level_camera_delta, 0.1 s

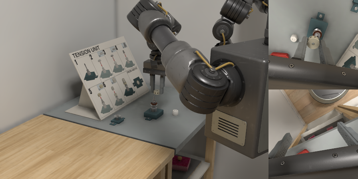R 346 447 1336, 14 99 -2, -73 9 -67, 110. L 98 520 1482, 0 100 0, -89 0 46, 29. Camera 637, 0 33 94, 100 -1 0

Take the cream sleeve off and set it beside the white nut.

R500500500 L532518482500500500497
